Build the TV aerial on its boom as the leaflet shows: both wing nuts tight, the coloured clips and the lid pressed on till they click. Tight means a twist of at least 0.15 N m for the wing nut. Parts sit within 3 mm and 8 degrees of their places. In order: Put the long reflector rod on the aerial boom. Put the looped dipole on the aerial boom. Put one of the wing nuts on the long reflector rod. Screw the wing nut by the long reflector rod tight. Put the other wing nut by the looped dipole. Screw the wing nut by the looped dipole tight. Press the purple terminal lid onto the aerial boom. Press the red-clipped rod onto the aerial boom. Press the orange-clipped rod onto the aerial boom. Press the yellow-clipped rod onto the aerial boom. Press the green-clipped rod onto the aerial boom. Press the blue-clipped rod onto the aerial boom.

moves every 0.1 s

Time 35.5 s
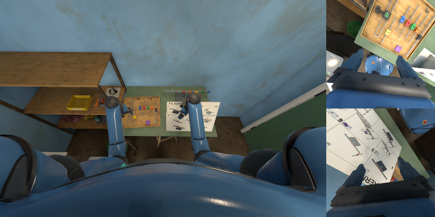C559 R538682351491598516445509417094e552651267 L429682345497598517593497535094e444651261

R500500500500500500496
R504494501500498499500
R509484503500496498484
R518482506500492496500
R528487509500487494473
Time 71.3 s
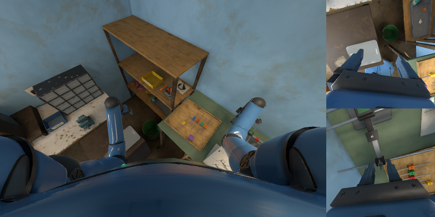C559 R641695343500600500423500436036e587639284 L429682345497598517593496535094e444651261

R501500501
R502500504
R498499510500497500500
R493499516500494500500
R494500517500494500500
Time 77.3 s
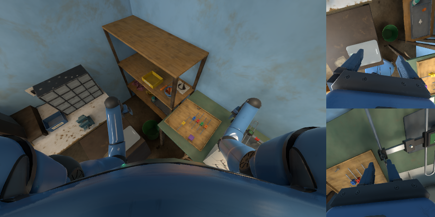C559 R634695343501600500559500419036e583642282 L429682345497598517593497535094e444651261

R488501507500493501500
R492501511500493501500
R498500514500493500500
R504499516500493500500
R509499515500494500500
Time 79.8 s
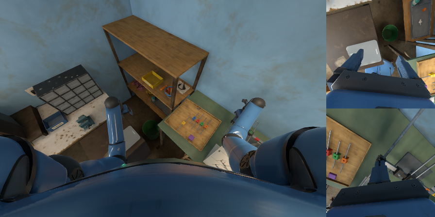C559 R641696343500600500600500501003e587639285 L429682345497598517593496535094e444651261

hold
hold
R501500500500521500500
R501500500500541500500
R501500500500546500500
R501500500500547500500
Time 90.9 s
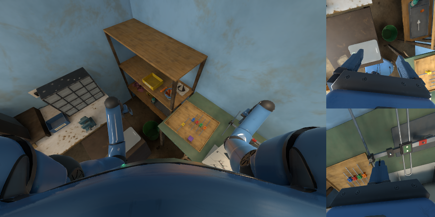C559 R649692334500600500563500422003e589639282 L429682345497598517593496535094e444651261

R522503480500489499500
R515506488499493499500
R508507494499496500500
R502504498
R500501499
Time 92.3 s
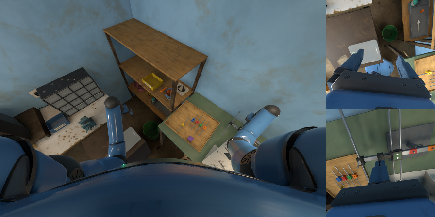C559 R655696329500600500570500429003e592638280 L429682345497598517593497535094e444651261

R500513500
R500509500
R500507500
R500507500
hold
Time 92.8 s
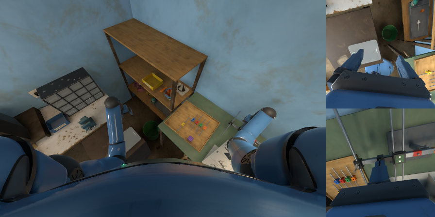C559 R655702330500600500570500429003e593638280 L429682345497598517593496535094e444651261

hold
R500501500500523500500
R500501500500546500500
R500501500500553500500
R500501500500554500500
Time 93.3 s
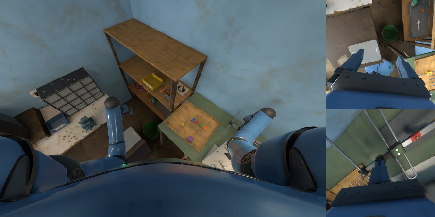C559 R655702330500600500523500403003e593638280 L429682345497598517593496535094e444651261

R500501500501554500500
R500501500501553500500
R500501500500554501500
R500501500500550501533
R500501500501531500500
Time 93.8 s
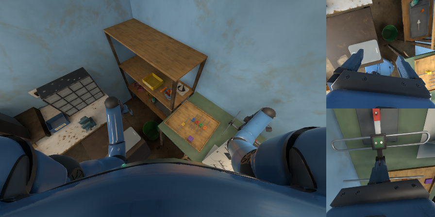C559 R655702330500600500430500429003e593638280 L429682345497598517593496535094e444651261

hold
hold
hold
hold
hold
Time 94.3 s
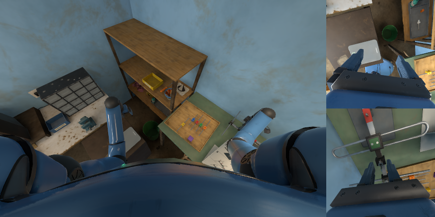C559 R655702329500600501424501435036e592639279 L429682345497598517593497535094e444651261

hold
R500499500
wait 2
R499500499
R498500497
R502500490500497500500
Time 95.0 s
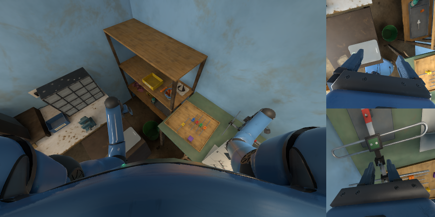C559 R655702328500600501424501435036e592639279 L429682345497598517593497535094e444651261

R507500484500494500500
R505500482500494500500
R501500483500494500500
R495500487499493500500
R490500491499493500500
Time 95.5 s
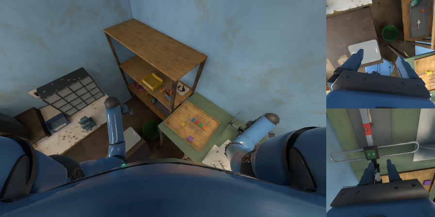C559 R655702320500600501433501426036e590642274 L429682345497598517593497535094e443651261

R486500496500493500500
R484500501500493500500
R483500506500493500500
R484500510500494501500
R488500513500494501500
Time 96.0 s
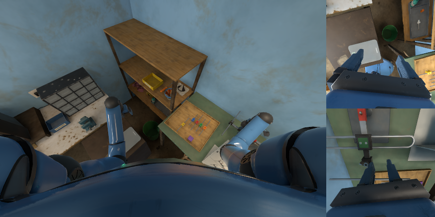C559 R647702323500600501443501418036e584645273 L429682345497598517593497535094e444651261

R493500515500493500500
R498500514500493500500
R503499513500493500500
R510500510500493500500
R515500506500493500500
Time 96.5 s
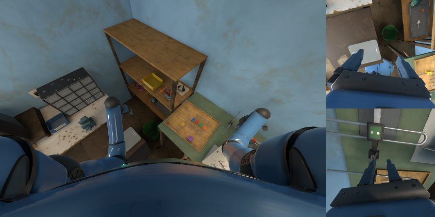C559 R648703329500600500455500411036e587642277 L429682345497598517593496535094e444651261

R519499501500494500500
R521499496500494500500
R520499492501493499500
R517500489501493499500
R513500487500493500500
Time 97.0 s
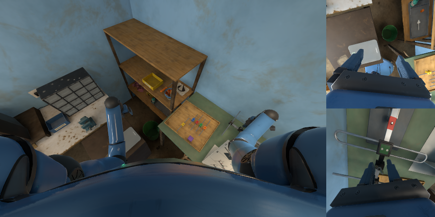C559 R658702326500600501467501406036e593638278 L429682345497598517593497535094e444651261

R508500485500494500500
R501500485500494500500
R495500487499493500500
R490500490499493500500
R485500493500493500500
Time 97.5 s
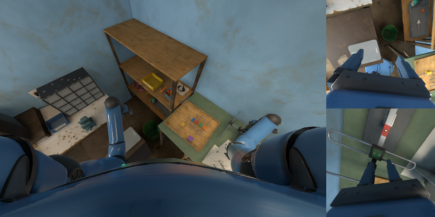C559 R657703319500600501480501402036e591641274 L429682345497598517593497535094e444651261

R482500498500493500500
R481500502500493500500
R483500506500494500500
R487500510500494500500
R492500512500493500500
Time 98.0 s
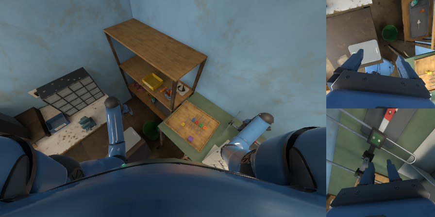C559 R648703322500600501492501400036e585644273 L429682345497598517593496535094e444651261

R497500513500493500500
R504500514500493500500
R510500512500493500500
R516499509500493500500
R520499506500494500500
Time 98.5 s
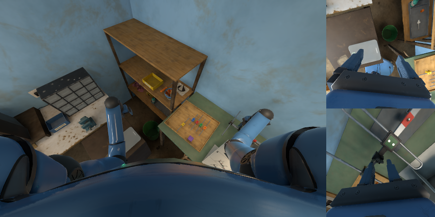C559 R653703328500600500506500400036e590641278 L429682345497598517593496535094e444651261

R522499502501494500500
R521499498501493500500
R517500494500493500500
R514500491500494499500
R508500488500494500500
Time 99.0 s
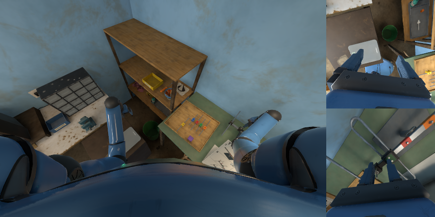C559 R662703326500600501518501402036e597636280 L429682345497598517593497535094e444651261

R502499486500493500500
R495499486500493499500
R489500487500493500500
R485500490500493500500
R482500493499493500500
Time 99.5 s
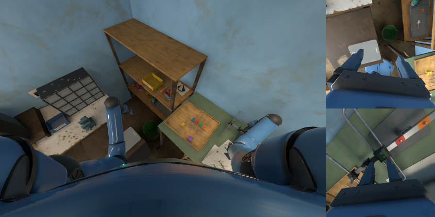C559 R657703319500600501532501405036e592640275 L429682345497598517593497535094e443651261

R482501498499493500500
R484500503500494500500
R487500507500494500500
R491500510500493500500
R498500514500493500500
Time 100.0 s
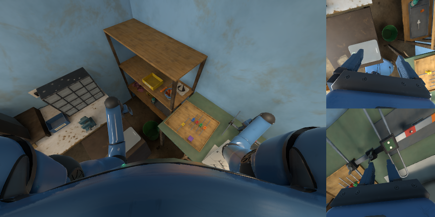C559 R651703322501600501544500410035e586643273 L429682345497598517593497535094e444651261

R504500516500493500500
R509500515500493501500
R514499514500493501500
R518499512500494500500
R520499508500494499500
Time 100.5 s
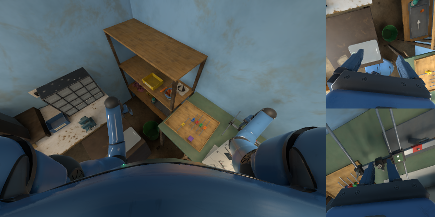C559 R658703330500600500555500416036e594637280 L429682345497598517593496535094e444651261

R519500502500493500500
R516500498501493500500
R512499493501493499500
R508499488500494499500
R502500486500494500500
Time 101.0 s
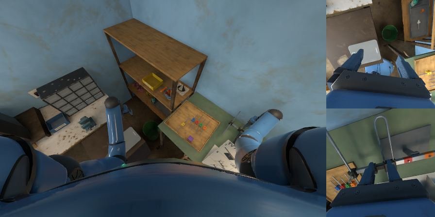C559 R665703327500600501565500424036e600634281 L429682345497598517593497535094e444651261

R496500484500493500500
R491500484500493500500
R487500486499493500500
R485500490499493500500
R484500495500493500500
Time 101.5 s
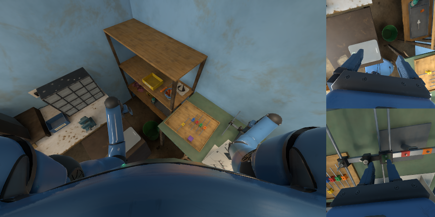C559 R659703320500600500575500434036e593640276 L429682345497598517593497535094e444651261

R485500500500494500500
R488501505500494500500
R492501511500493500500
R496500516500493500500
R501499519500493500500
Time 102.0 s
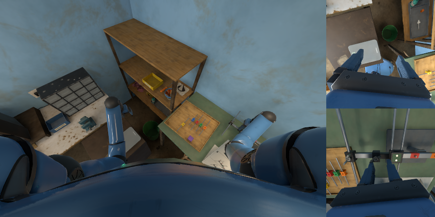C559 R654703325501600500583500444035e590641276 L429682345497598517593497535094e444651261

R505499518500493501500
R503499513500488501500
R499500505500481500494
R498500501501467499500
R499499499501458499500
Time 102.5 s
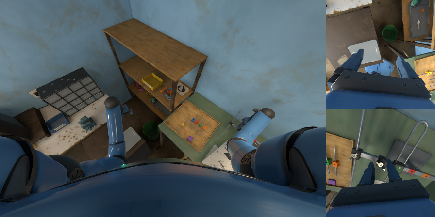C559 R655703330500600501599500484032e592639279 L429682345497598517593497535094e444651261

R500499499500471500500
hold
R501500500500499500500
R500501500500500500470
R500500500
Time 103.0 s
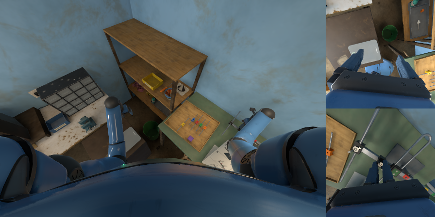C559 R655703330500600501600500501008e592639279 L429682345497598517593497535094e444651261

hold
hold
hold
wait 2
R500499499500520500500
R500499499500540500500
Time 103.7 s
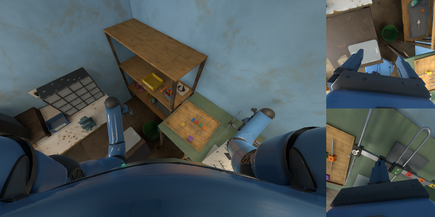C559 R655703329500600501598500479003e592639279 L429682345497598517593497535094e444651260

R500499499500547500500
R500499499500547500500
R500499499500546500500
R500499500500546501500
R500499500500547501500
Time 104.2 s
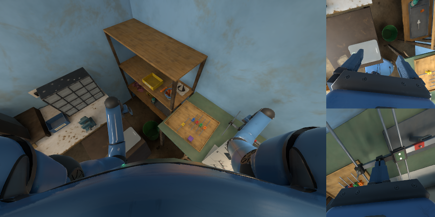C559 R655703330500600501545500411003e592639280 L429682345497598517593497535094e444651261

R500499499500545500500
R500499499500528500500
hold
R500499500500503500500
hold
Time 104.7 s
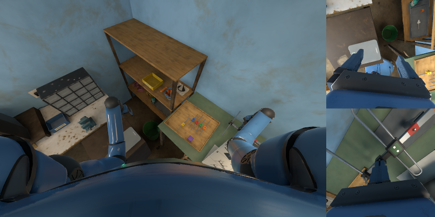C559 R655703330500600500515500401003e592639280 L429682345497598517593497535094e444651261

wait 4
R500498500
hold
hold
R500498500501501500527
hold
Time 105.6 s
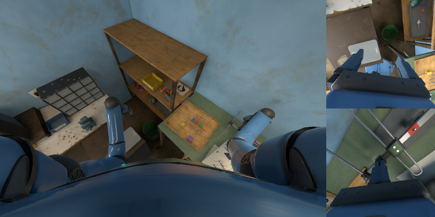C559 R655703329500600501514501401003e592639279 L429682345497598517593497535094e444651261

R500498500500502500500
hold
hold
hold
hold
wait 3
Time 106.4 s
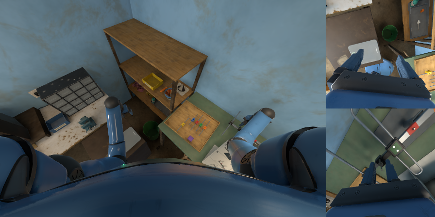C559 R655703330500600501513501401030e592639280 L429682345497598517593497535094e444651261

R496489499500499500500
R490479498500498499522
R476481496501495497500
R461489494502492496500
R454498492503491495500
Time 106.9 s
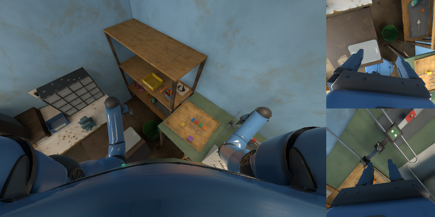C559 R642695328505600503522502402048e582645274 L429682345497598517593497535094e443651261

R453506492503490495500
R453510492502490495500
R453510493502490495500
R454511493502491496500
R454511493502491496500
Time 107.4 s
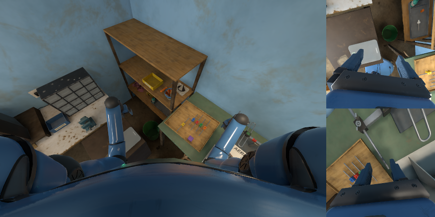C559 R616701323514599509540503408052e561652257 L429682345497598517593497535094e444651261

R454512493503490495500
R454513493503490495500
R454514493503491496500
R455515493503491496500
R455516493503491496500
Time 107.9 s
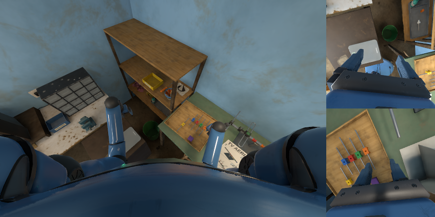C559 R591708319521596518556503417052e549652237 L429682345497598517593497535094e444651261

R456516493502491496500
R456516494502491495500
R455517494503491495500
R458517494503491496500
R462517494502492497500
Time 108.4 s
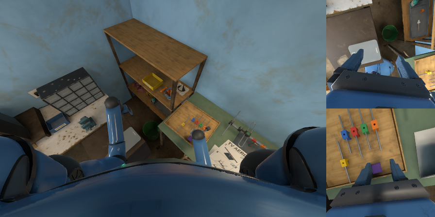C559 R569717316526593525568501427052e555649222 L429682345497598517593497535094e444651261

R469517496501494498500
R477516497501495499500
R486513498501497499500
R493510499
R497505500
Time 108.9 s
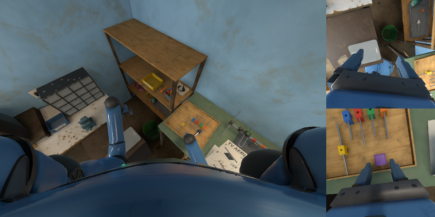C559 R557725314527592529574500432052e561649223 L429682345497598517593497535094e444651261

hold
hold
hold
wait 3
R503507502500499500500
R505514505
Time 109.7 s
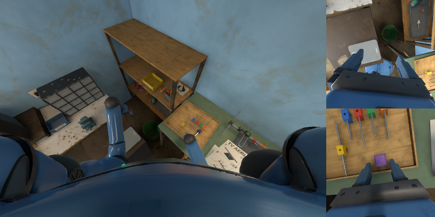C559 R558727315527592529574500433052e561649224 L429682345497598517593496535094e444651261

R506518507
R506519507
R505516505
R503511504
R502506501
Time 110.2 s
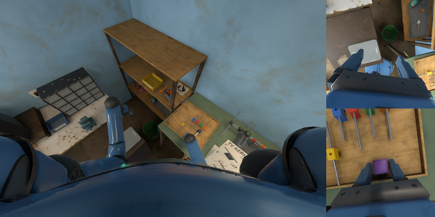C559 R561735318527592529574500433052e558650228 L429682345497598517593497535094e444651261

hold
R500500500
R500500500501500500460
R500500500501500500460
R500500500500500500460
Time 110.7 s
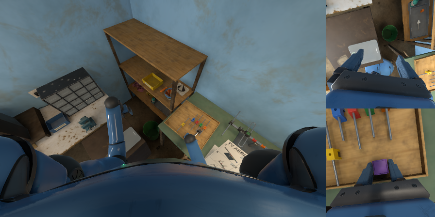C559 R561736318527592530574500433040e558650228 L429682345497598517593497535094e444651261

R500499500500500500460
R500499500500500500490
R500500500500500500490
R500500500500500500490
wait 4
R500488500
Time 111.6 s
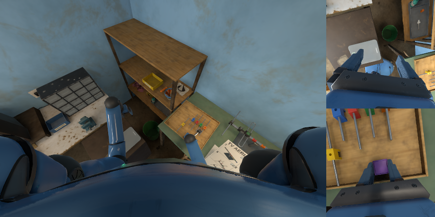C559 R561735318527592530574500433040e558650228 L429682345497598517593497535094e444651261

R502475501
R514470505
R527471510
R537476515500501500500
R542480517
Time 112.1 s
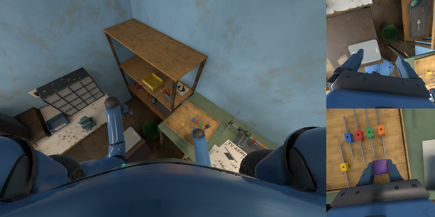C559 R574720324526592530574501433040e553650227 L429682345497598517593496535094e444652261

R543482517
R544482518500501499500
R544482516
R544482514
R546483511499501499500
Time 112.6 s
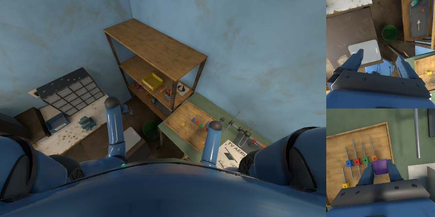C559 R596711331526592530574501432040e550652240 L429682345497598517593496535094e444651261

R546483508
R547483505500501500500
R547484501
R547486497500501499500
R547486494500502499500
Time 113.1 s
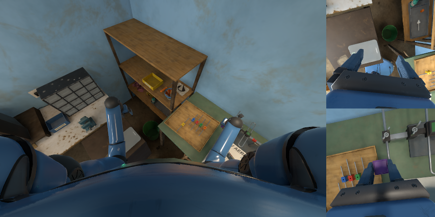C559 R625702333527592529572500431040e557653253 L429682345497598517593496535094e444651261

R547487490
R546488487
R546489485
R546489483499501500500
R543490484
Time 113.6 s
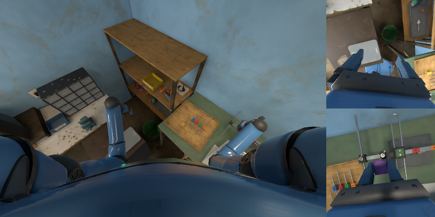C559 R651695325527592528571500430040e569651261 L429682345497598517593496535094e444651261

R540492485500501499500
R534495487
R526499490500501500500
R516503494
R508505497
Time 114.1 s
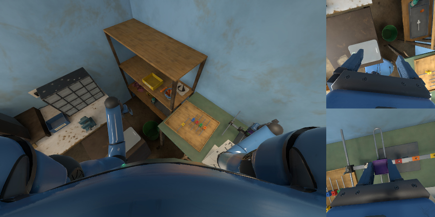C559 R665695320528592528571500429040e580648264 L429682345497598517593497535094e444651261

R503504499
hold
hold
hold
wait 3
R500508499
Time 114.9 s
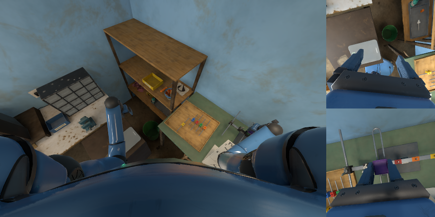C559 R666696320528592528570500429040e580648264 L429682345497598517593497535094e444651261

R501516499
R501517500
R500515500
R500514500
R500512500
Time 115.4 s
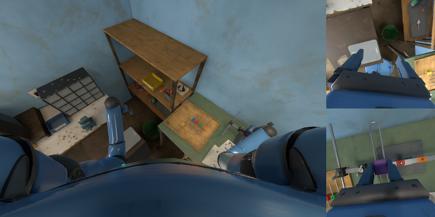C559 R666705320528592528570500429040e580648264 L429682345497598517593497535094e444651261

R500510499500501499500
R500512499
R500513499
R500512499
R500506499
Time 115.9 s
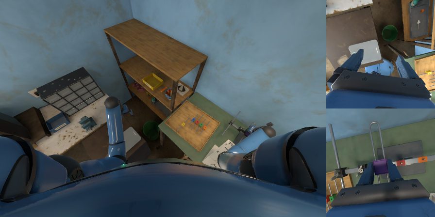C559 R667705321529591529570500429040e581648265 L429682345497598517593496535094e445651261

R500500499
R500498499
hold
R500498499
hold
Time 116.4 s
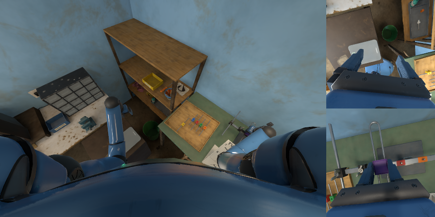C559 R666705320529591529570500429040e580648264 L429682345497598517593497535094e444651261

R500498499499500501514
hold
hold
hold
hold
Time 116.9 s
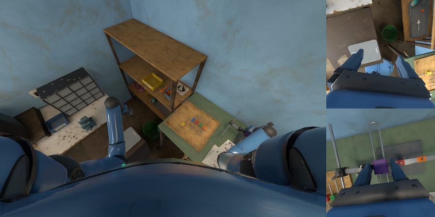C559 R666705320529592528570500429054e580648264 L429682345497598517593496535094e444651261

hold
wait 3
R500500500
hold
hold
R496489501
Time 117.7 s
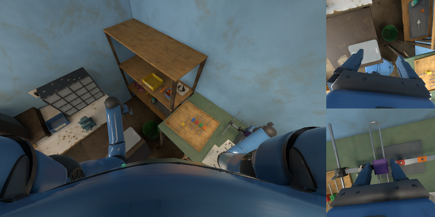C559 R666705320528592528570500429054e580648264 L429682345497598517593497535094e444651261

R490479503500500500478
R475481509
R460488514
R453497517500499500500
R452504518
